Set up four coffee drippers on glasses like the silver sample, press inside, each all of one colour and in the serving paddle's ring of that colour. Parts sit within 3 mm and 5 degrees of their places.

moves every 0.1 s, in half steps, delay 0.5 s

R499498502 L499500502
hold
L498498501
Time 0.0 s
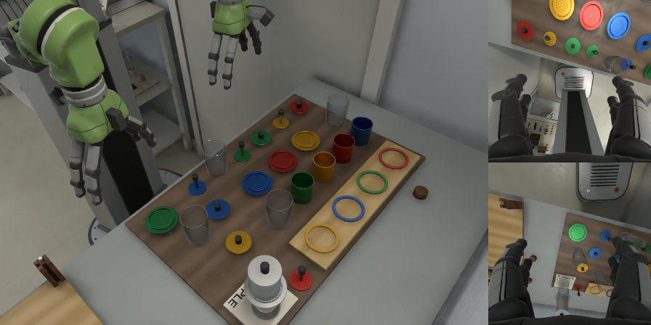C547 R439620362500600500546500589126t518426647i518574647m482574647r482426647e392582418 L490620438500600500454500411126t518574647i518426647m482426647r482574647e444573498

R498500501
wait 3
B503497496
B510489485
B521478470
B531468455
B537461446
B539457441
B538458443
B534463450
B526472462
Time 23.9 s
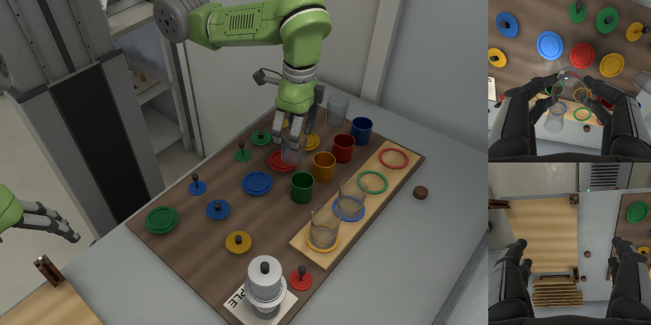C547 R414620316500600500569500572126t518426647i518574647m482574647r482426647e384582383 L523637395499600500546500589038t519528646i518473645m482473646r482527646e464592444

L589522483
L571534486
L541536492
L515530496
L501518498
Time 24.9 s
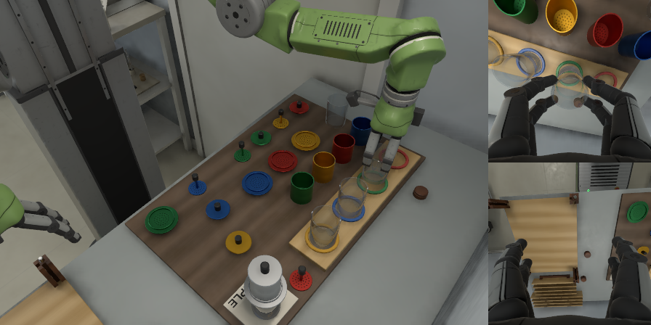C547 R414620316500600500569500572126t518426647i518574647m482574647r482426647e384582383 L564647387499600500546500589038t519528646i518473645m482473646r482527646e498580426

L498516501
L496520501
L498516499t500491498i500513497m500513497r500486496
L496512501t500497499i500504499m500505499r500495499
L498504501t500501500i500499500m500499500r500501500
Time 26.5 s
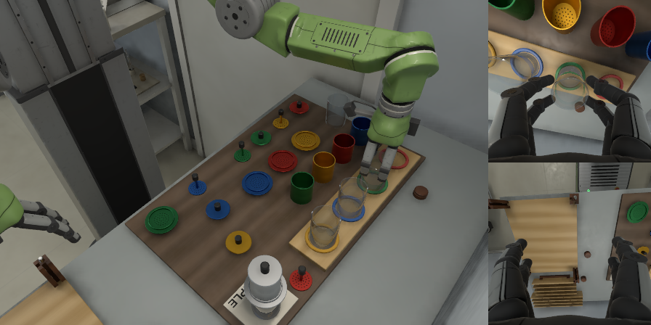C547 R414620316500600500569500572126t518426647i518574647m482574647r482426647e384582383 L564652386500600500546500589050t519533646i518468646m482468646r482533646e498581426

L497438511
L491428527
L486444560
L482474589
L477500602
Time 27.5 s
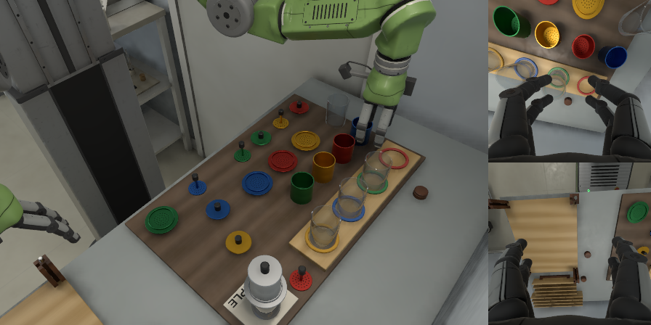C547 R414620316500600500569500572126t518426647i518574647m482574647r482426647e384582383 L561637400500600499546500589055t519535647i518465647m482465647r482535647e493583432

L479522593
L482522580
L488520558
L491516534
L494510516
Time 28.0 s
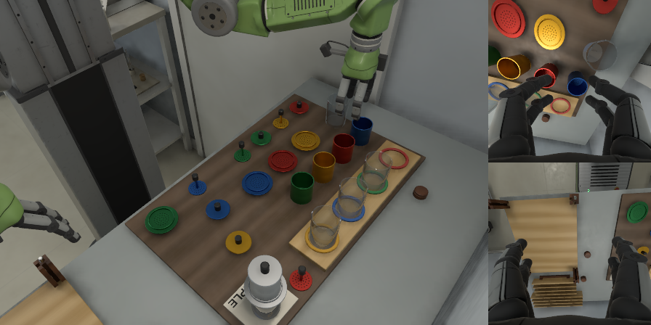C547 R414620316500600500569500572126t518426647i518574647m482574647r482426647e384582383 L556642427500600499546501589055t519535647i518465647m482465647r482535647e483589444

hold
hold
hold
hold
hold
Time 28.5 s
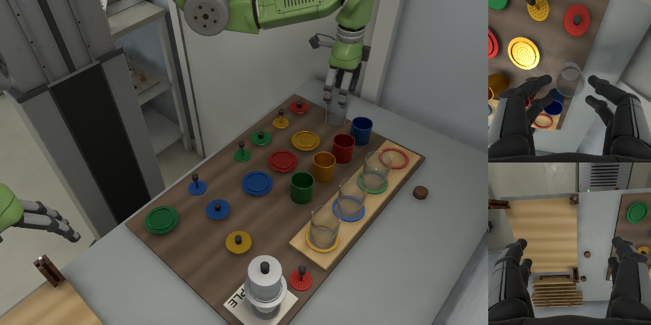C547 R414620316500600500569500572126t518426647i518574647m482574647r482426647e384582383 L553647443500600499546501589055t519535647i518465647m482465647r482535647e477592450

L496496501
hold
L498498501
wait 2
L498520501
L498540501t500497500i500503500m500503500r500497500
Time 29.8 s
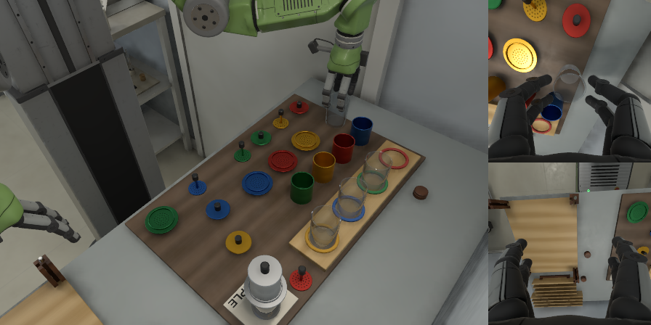C547 R414620316500600500569500572126t518426647i518574647m482574647r482426647e384582383 L553652443500600500546500589054t519535647i518465647m482465647r482535647e476593450

L496496501t500494498i500511497m500511497r500490497
L498484501t500489496i500519494m500518494r500482494
L500464500t500486496i500521494m500520494r500480493
L501438498
L504422491i500519495m500518495
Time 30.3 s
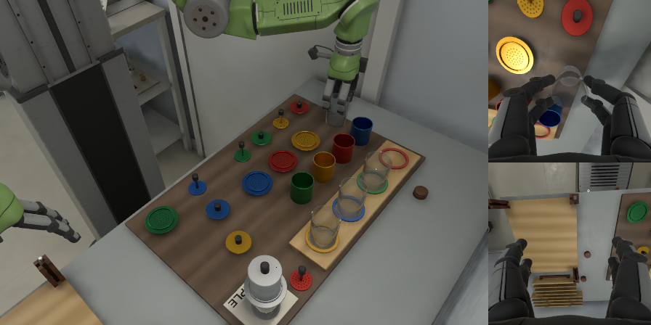C547 R414620316500600500569500572126t518426647i518574647m482574647r482426647e384582383 L553655443500600500546500589042t519528647i518470646m482472646r482528647e476593450

L520428469t499488496m500517495
L538444445
L550468429
L554488422
L556498419
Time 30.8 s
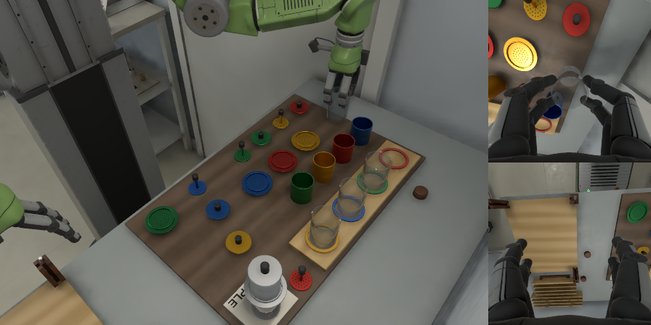C547 R414620316500600500569500572126t518426647i518574647m482574647r482426647e384582383 L553648443500600500546500589039t519527646i518473646m482475646r482526646e477592450

L554502422
L553506422
L551512425
L543526433
L535536448
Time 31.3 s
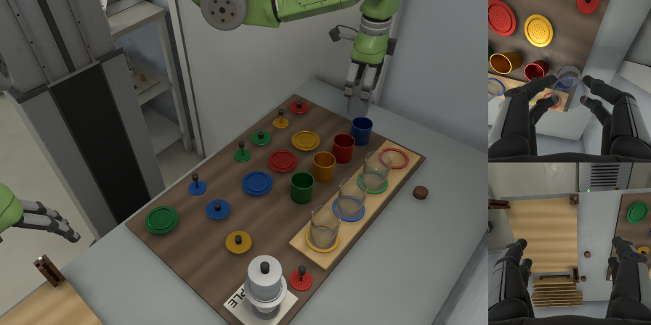C547 R414620316500600500569500572126t518426647i518574647m482574647r482426647e384582383 L562636431500600500546500589039t519527646i518472646m482474646r482526646e489586444

L520536469
L509528487
L499518498
hold
hold
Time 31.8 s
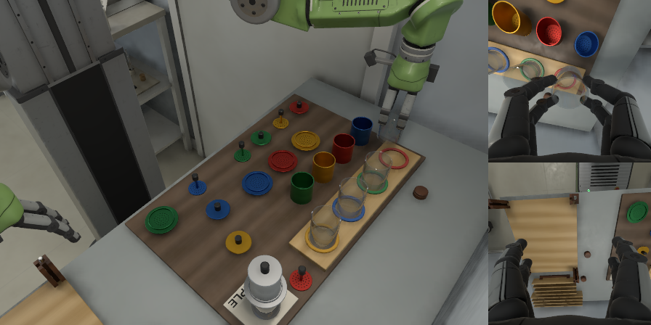C547 R414620316500600500569500572126t518426647i518574647m482574647r482426647e384582383 L576639410499600501546500589039t519527646i518472646m482474646r482526646e505578434

hold
hold
L498508501
L498516501
L496518501
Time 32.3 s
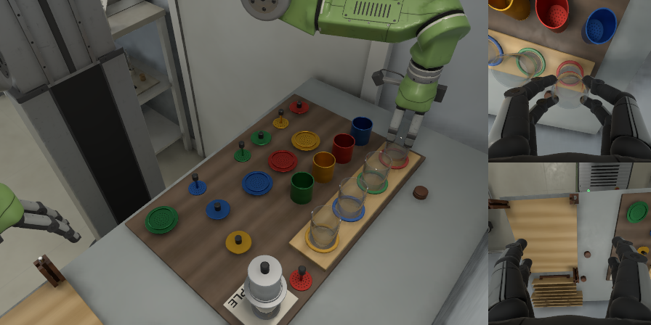C547 R414620316500600500569500572126t518426647i518574647m482574647r482426647e384582383 L580647404499600500546500589039t519527646i518472646m482474646r482526646e509575431

L497516503t500491497i500514496m500513496r500486496
L496512501t500497499i500505499m500505499r500495499
L498504501t500501500i500499500m500499500r500501500
Lt500501500i500499500m500499500r500501500
Lt500502500i500498500m500498500r500501500
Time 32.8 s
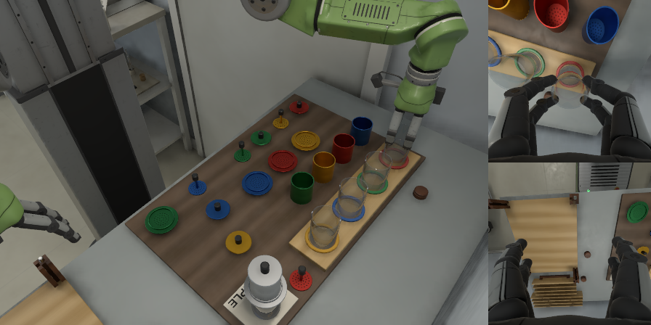C547 R414620316500600500569500572126t518426647i518574647m482574647r482426647e384582383 L580649404500600500546500589039t519527646i518472646m482474646r482526646e509575431

Lt500502500i500498500m500498500r500502500
Lt500506500i500494500m500493500r500507500
Lt499507500i500493500m500493500r500508500
Lt499505500i500495500r500506500
Li500498500
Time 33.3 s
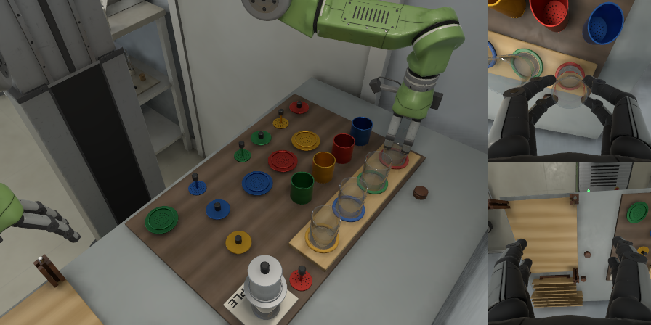C547 R414620316500600500569500572126t518426647i518574647m482574647r482426647e384582383 L580651404500600500546500589042t519529646i518471646m482473646r482528646e509575431

Lt500500501
hold
Li500500501
Lm500499501
hold
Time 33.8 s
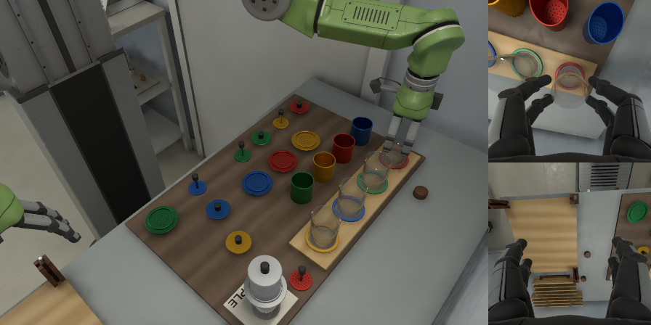C547 R414620316500600500569500572126t518426647i518574647m482574647r482426647e384582383 L580651404500600500546500589056t518536646i518464646m482465646r482535646e509575431

L498496501
L498482501
L494464502t500503500i500498500m500497500r500503501
L473448501500496500500t500508500i500493500m500492500r500508501
L449446502500492500500r500508500
L424466503500486500500
L406492504501480502500
L395514505501476502500
L395522505501474502500i500499500
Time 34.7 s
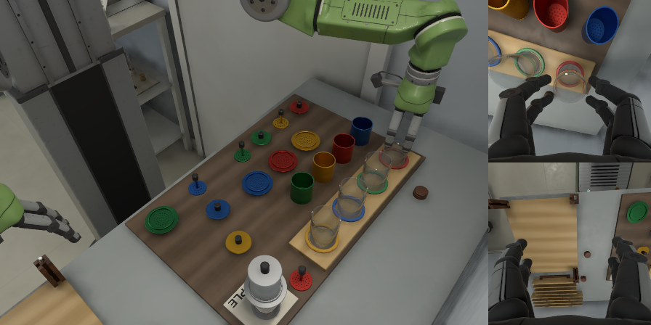C547 R414620316500600500569500572126t518426647i518574647m482574647r482426647e384582383 L580647404500600500546500589058t518537647i518463647m482463647r482537647e508575431

L397526505501472502500
L399526504501472502500
L397526505501472502500
L399526504501474502500
L401530504500476500500
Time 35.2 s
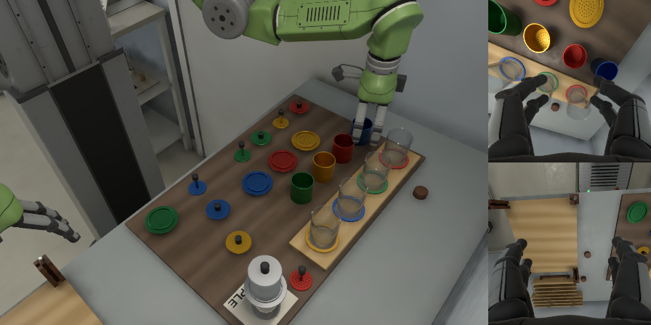C547 R414620316500600500569500572126t518426647i518574647m482574647r482426647e384582383 L558642405501600500531500595070t518543647i518457647m482457647r482544647e490586436

L406536504498480501500
L420546504499484502500
L438550503501488502500
L463544502
L484534503
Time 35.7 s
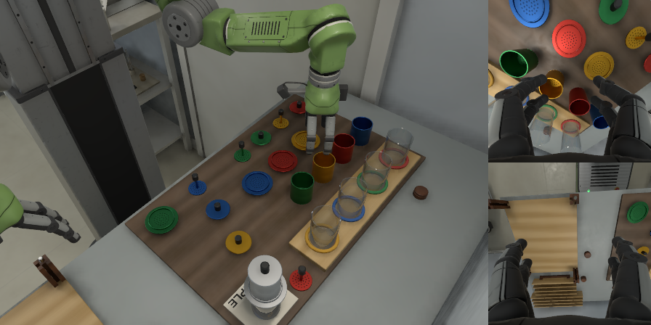C547 R414620316500600500569500572126t518426647i518574647m482574647r482426647e384582383 L532649406500600500507500600071t518544647i518457647m482457647r482544647e467595444

L496518501498500501500
hold
hold
hold
L498516501
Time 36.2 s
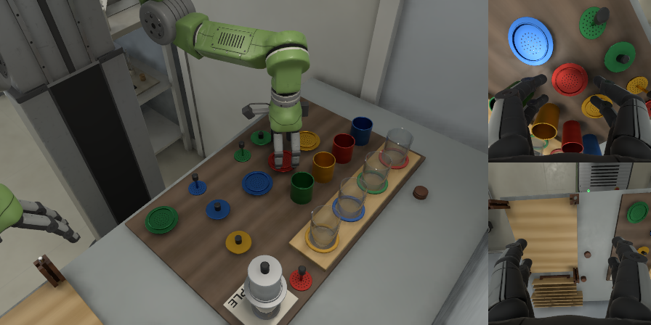C547 R414620316500600500569500572126t518426647i518574647m482574647r482426647e384582383 L516661407500600501495499600071t518544647i518457647m482457647r482544647e454598452

L498530501t500497500i500503500m500503500r500497500
L499530502t500495500i500505500m500505500r500495500
L499520502r500495500
L499510502t500495500i500505500m500505500r500495500
Lt500495500i500505500m500505500r500495500
Lt500495499i500508499m500508499r500492499
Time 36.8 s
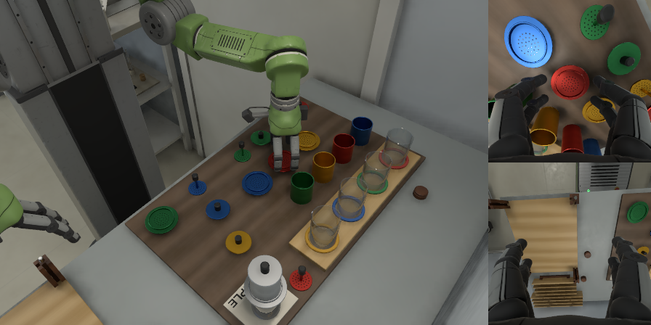C547 R414620316500600500569500572126t518426647i518574647m482574647r482426647e384582383 L516663407500600500495500600071t518544647i518457647m482457647r482544647e453598452

Lt500491498i500516497m500516497r500485498
L499500502t500486497i500523495m500522495r500479496
L499486502i500521496
L498466501m500519496
L506438500
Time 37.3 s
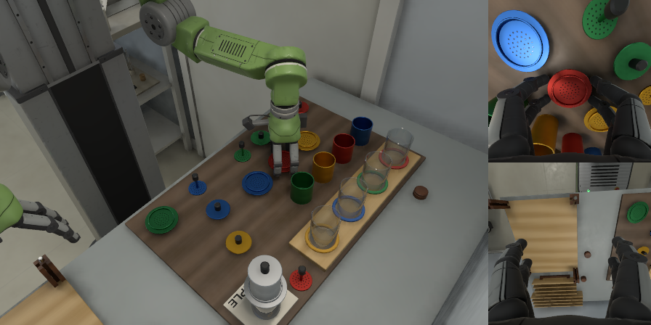C547 R414620316500600500569500572126t518426647i518574647m482574647r482426647e384582383 L516668407500600500495500600062t519538647i518461647m482461647r482540647e453598452

L519422501500504500500i500519496
L546426499500508500500m500518497
L572440498500512500500
L591456497500518500500
L599470496502524499500
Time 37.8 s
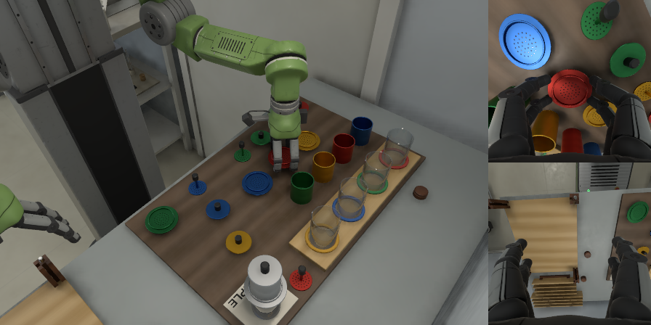C547 R414620316500600500569500572126t518426647i518574647m482574647r482426647e384582383 L516663407500600500495500600057t519536646i518464646m482464646r482537646e453598452

L601478498502526499500
L599478498500528500500t499488498i500518497r500481497
L598478499500528500500
L598480499499528498500
L599480496499528498500
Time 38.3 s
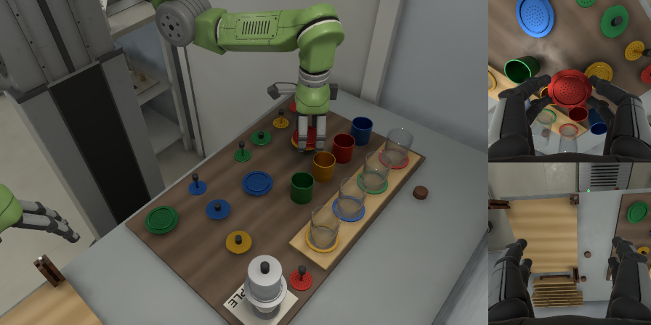C547 R414620316500600500569500572126t518426647i518574647m482574647r482426647e384582383 L532648406500600499507501600057t519536646i518464646m482464646r482537646e464596446

L597482497499526498500
L591486497499520498500
L579494498499514498500
L554502499499510498500
L529510500
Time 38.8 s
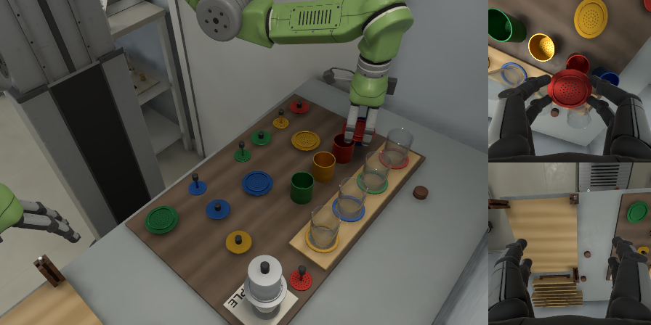C547 R414620316500600500569500572126t518426647i518574647m482574647r482426647e384582383 L559643405499600500532501595057t519536646i518464646m482464646r482537646e487588437

L510508499
L502502499
hold
hold
hold
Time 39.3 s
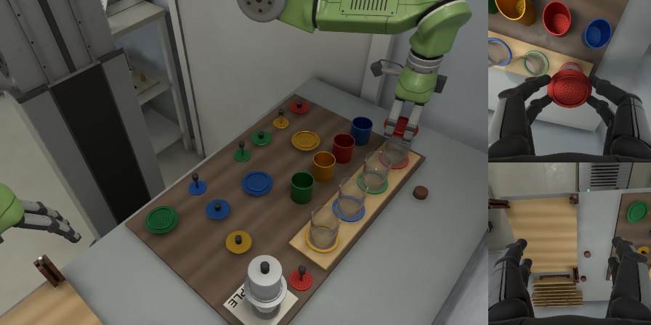C547 R415620316500600500569500572126t518426647i518574647m482574647r482426647e384582383 L579642405499600500546501589057t519536646i518464646m482464646r482537646e507576432

L498508501
L498516501
L496520501
L496520501t500491499i500514498m500514498r500486498
L498514499t500497500i500505500m500505500r500495500
Lt500501500i500499500m500499500r500501500
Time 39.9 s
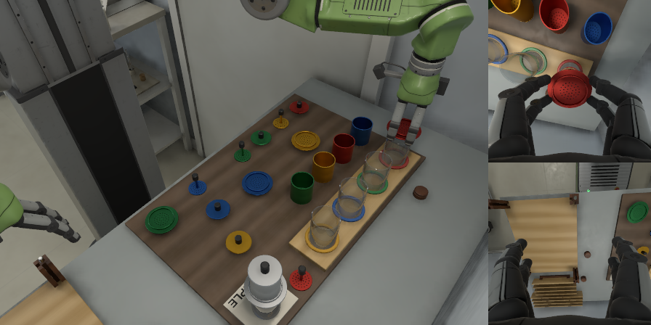C547 R414620316500600500569500572126t518426647i518574647m482574647r482426647e384582383 L580643404499600500546500589057t519536646i518464646m482464646r482537646e508575432

L498500501t500501500i500499500m500499500r500501500
Lt500502500i500498500m500498500r500502500
Lt500502500i500498500m500498500r500502500
Lt500506500i500494500m500495500r500505500
Li500494500m500494500r500506500
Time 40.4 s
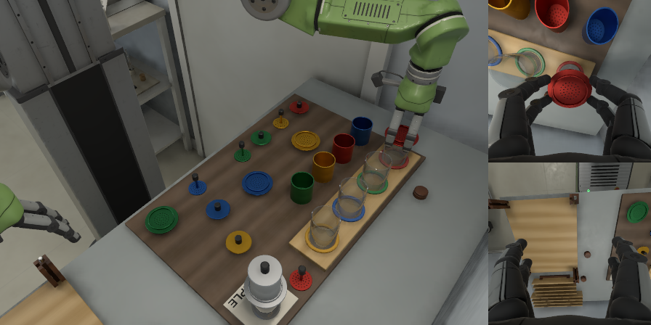C547 R414620316500600500569500572126t518426647i518574647m482574647r482426647e384582383 L580648404499600500546501589058t519537647i518463646m482463646r482537647e509575431

Lr500504500
Li500498500
Lt499500500m500499500
hold
hold
L492480502
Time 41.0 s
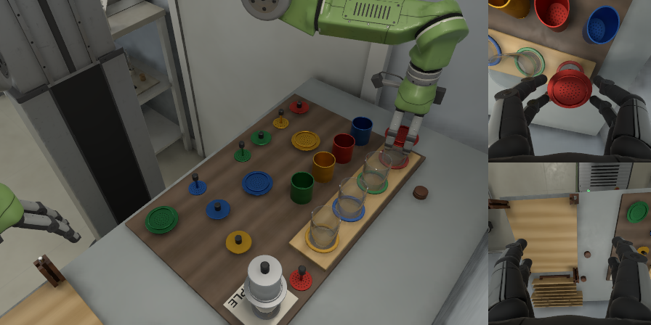C547 R414620316500600500569500572126t518426647i518574647m482574647r482426647e384582383 L580648404500600500546500589070t519543647i518457647m482458647r482543647e509575431

L485464506t500499500i500501500m500501500r500499500
L457466517
L427480529
L407504537
L401522539
L397536540
L399540540
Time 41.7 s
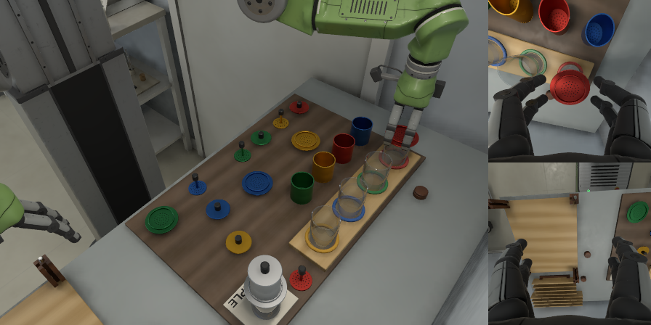C547 R414620316500600500569500572126t518426647i518574647m482574647r482426647e384582383 L579643405500600500546500589072t518544647i518456647m482456646r482544647e507576432

L403542538
L405542538
L414546535
L427548529
L454542520
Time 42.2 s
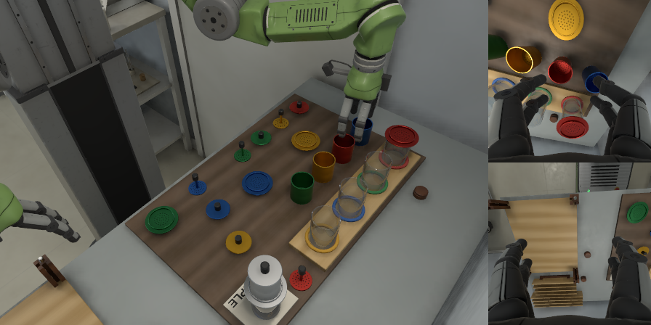C547 R414620316500600500569500572126t518426647i518574647m482574647r482426647e384582383 L554647415500600499546500589071t518544647i518456647m482456646r482544647e485590441

L476532509
L492516502
L498506501
hold
hold
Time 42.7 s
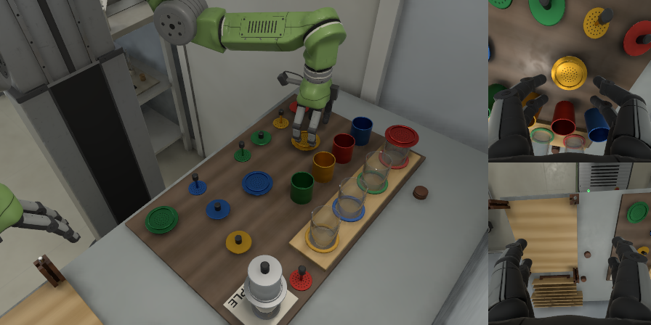C547 R414620316500600500569500572126t518426647i518574647m482574647r482426647e384582383 L533659424500600500546500589071t518544647i518456647m482456647r482544647e462596449

L499514502
L499528502t500497500i500503500m500503500r500497500
L496530501t500495500i500505500m500505500r500495500
L498520501i500505500m500505500r500495500
L500510500t500495500i500505500m500505500r500495500
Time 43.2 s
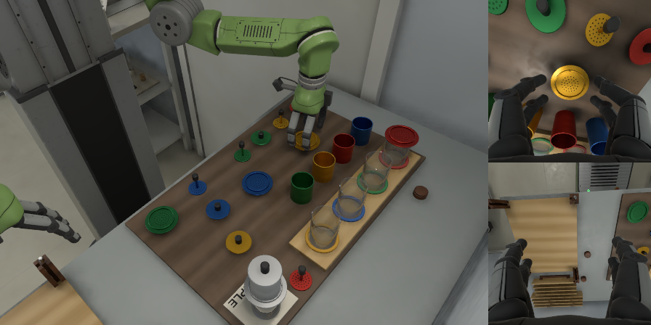C547 R414620316500600500569500572126t518426647i518574647m482574647r482426647e384582383 L531662424500600500546500589071t518544647i518456647m482456647r482544647e459597450

Lt500495500i500505500m500505500r500495500
Li500506500m500505500r500494500
Lt500492498i500514498m500513498r500486498
Lt500486497i500521496m500521496r500479496
Lt500486497i500521496m500521496
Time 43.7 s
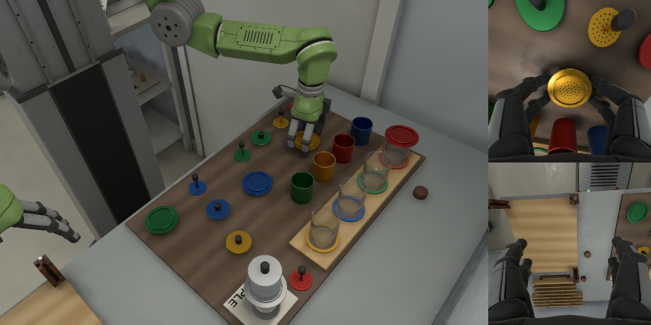C547 R414620316500600500569500572126t518426647i518574647m482574647r482426647e384582383 L531668424500600500546500589063t518539647i518460647m482460646r482540646e459597450

L497502503
hold
L497496503
L497480503
L499456498
L500426492
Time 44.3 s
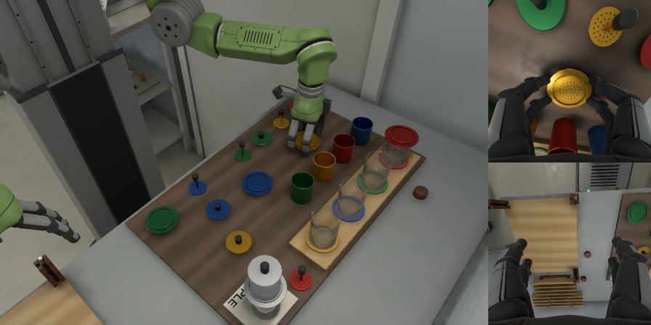C547 R414620316500600500569500572126t518426647i518574647m482574647r482426647e384582383 L531668424500600500546500589057t518536646i518463646m482463646r482536646e459597450

L499414475
L498422442
L498442413
L501462396
L501476389500502500500i500518497m500518497r500483497
L501482387
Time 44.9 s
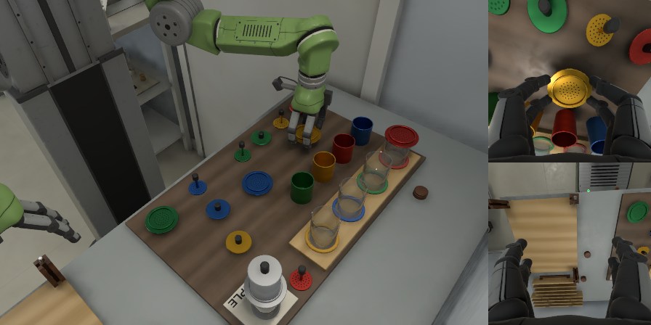C547 R414620316500600500569500572126t518426647i518574647m482574647r482426647e384582383 L531659423500600500546500589057t519536646i518463646m482464646r482536646e459597450

L499482388
L499482388
L499482388
L501484387
L500486392
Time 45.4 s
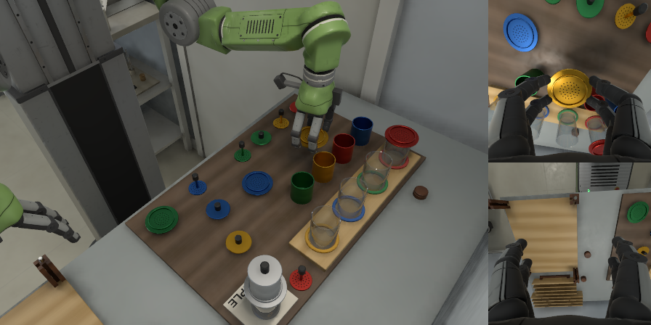C547 R414620316500600500569500572126t518426647i518574647m482574647r482426647e384582383 L531646401500600500546499589057t519536646i518463646m482463646r482536646e467594443

L500490400
L500498415
L500506442
L500512471
L500508492
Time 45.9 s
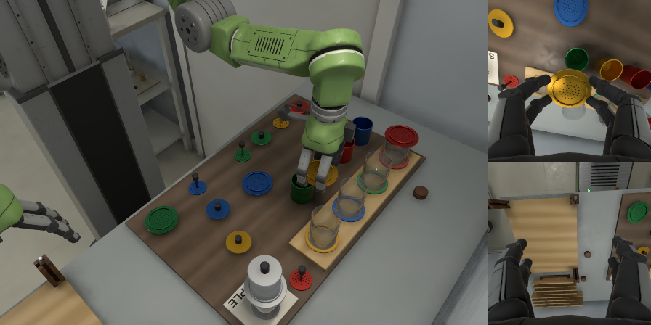C547 R414620316500600500569500572126t518426647i518574647m482574647r482426647e384582383 L531642374500600501546499589057t519536646i518463646m482463646r482536646e478588426

L500502500
hold
hold
hold
hold
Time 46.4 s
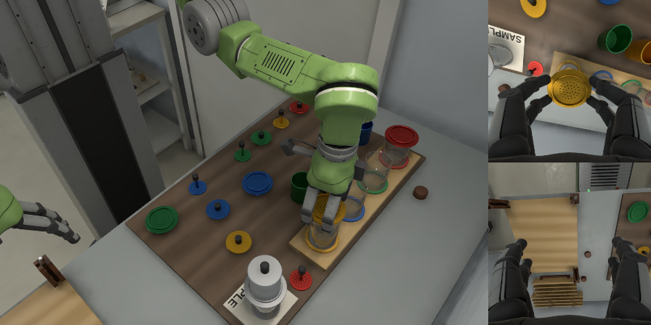C547 R414621316500600500569500572126t518426647i518574647m482574647r482426647e384582383 L531642352500600501546499589057t519536646i518463646m482463646r482536646e484582413

hold
hold
hold
hold
L501508502
L501516502
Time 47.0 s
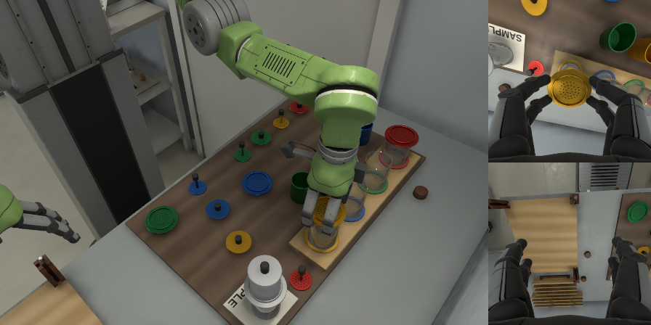C547 R414620316500600500569500572126t518426647i518574647m482574647r482426647e384582383 L531643351500600500546500589057t519536646i518463646m482463646r482536646e484582413

L501520502
L501520502t500490498i501514497m501514497r501487498
L499514502t500497500i500505500m500505500r500496500
L499506502t500501500i500499500m500499500r500501500
Lt500501500i500499500m500499500r500501500
Lt500502500i500498500m500498500r500502500
Lt500502500i500498500m500498500r500502500
Lt500506500i500494500m500494500r500506500
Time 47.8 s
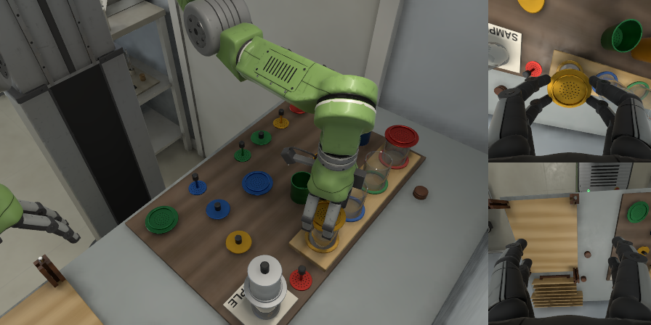C547 R414620316500600500569500572126t518426647i518574647m482574647r482426647e384582383 L532647352500600500546500589057t519536646i518463646m482463646r482536646e484582413

Lr500506500
hold
hold
hold
hold
L497482503
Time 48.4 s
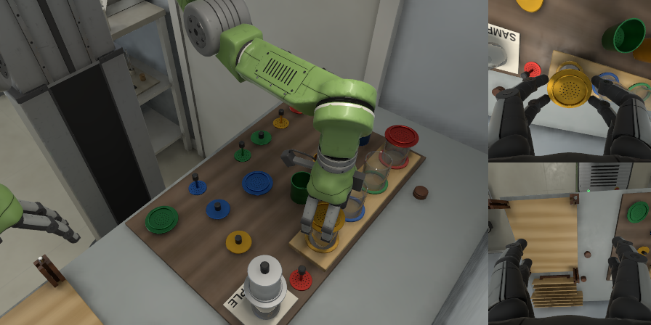C547 R414620316500600500569500572126t518426647i518574647m482574647r482426647e384582383 L532648352500600500546500589068t519542646i518458647m482459647r482541646e484582413

L488466503t500498500i500502500m500502500r500498500
L460462507t500499500i500501500m500501500r500499500
L429472514
L407490518
L399510519
L397522519
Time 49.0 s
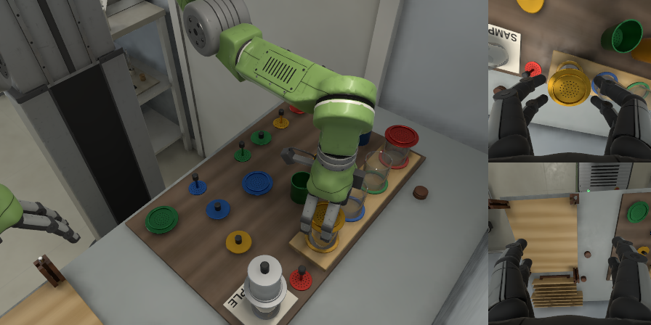C547 R414620316500600500569500572126t518426647i518574647m482574647r482426647e384582383 L531646352500600500546500589073t519544646i518456646m482456646r482544646e484582413

L400528521
L402528520
L401528518
L399526519
L400528521
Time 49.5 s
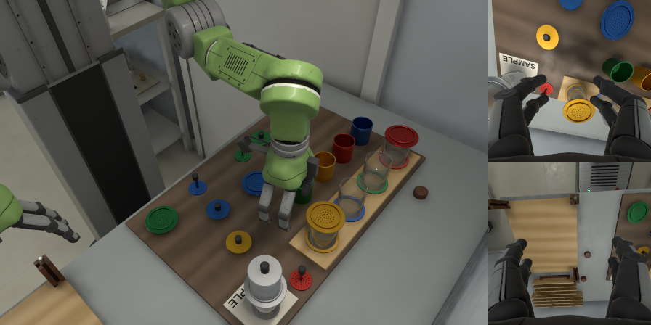C547 R414620316500600500569500572126t518426647i518574647m482574647r482426647e384582383 L511643355501600500546500589071t519543646i518456646m482457646r482543646e473588420

L400528521
L399528519
L401526518
L404528519
L409528518
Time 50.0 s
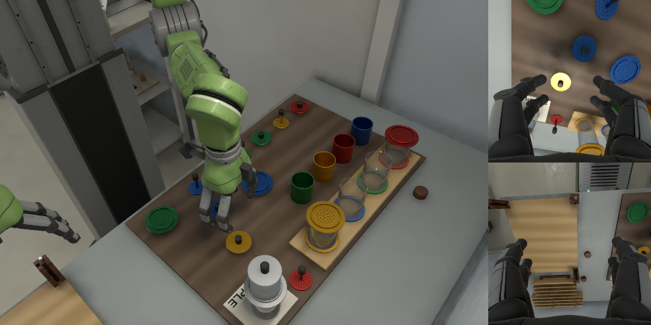C547 R414620316500600500569500572126t518426647i518574647m482574647r482426647e384582383 L485650360501600500546500589071t519543646i518456646m482457646r482543646e461594432

L421526516
L443522512
L467518508
L485510504
hold
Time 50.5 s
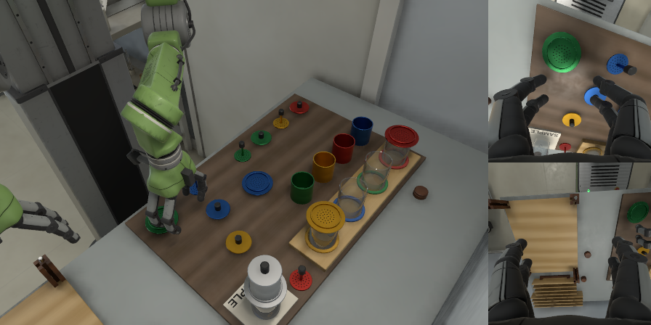C547 R414620316500600500569500572126t518426647i518574647m482574647r482426647e384582383 L461657364501600500546499589071t519543646i518456646m482457646r482543646e455597441

hold
hold
hold
L501516502
L501530502t500497500i500503500m500503500r500497500
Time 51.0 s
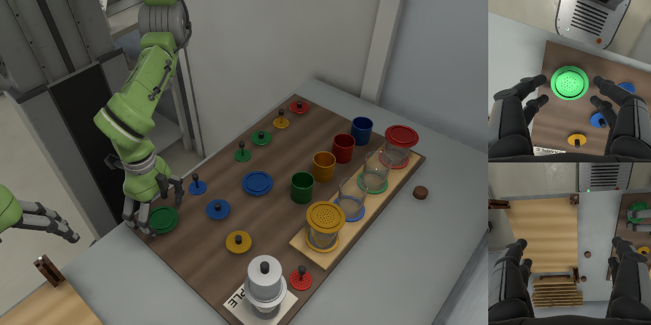C547 R414620316500600500569500572126t518426647i518574647m482574647r482426647e384582383 L448662367501600500546499589071t519543646i518456646m482457646r482543646e453598443

L501530502t500495500i500505500m500505500r500495500
L500520500i500505500m500505500r500495500
Lt500495500i500505500m500505500r500495500
L501502502t500499500i500501500m500501500r500499500
Lt500495500i500507500m500507500r500493500
Lt500490499i500515498m500515498r500485498
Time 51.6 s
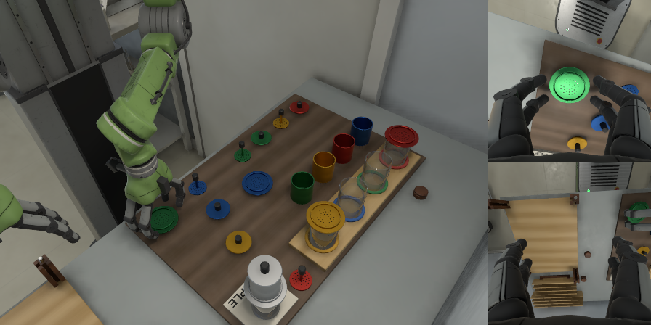C547 R414620316500600500569500572126t518426647i518574647m482574647r482426647e384582383 L448666367500600500546500589070t519543646i518457646m482457646r482543646e453598443

L501500504t500485497i500522496m500522496r500478496
L504486505r500480496
L510466505500498500500
L531448508500496500500i500519496r500482496
L555442511500496500500t499488498i500518497m500518497r500483497
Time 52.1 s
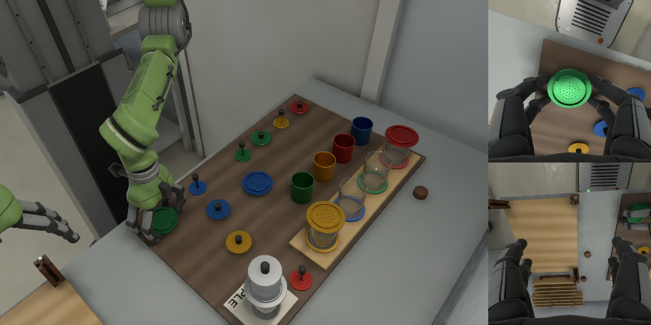C547 R414620316500600500569500572126t518426647i518574647m482574647r482426647e384582383 L448668366500600500546500589062t519538647i518461646m482461646r482539646e453598443

L578452517500494500500t499489498
L593464519500490500500i500517497r500484497
L601474519502488499500
L604480520501488498500
L604482520501486498500
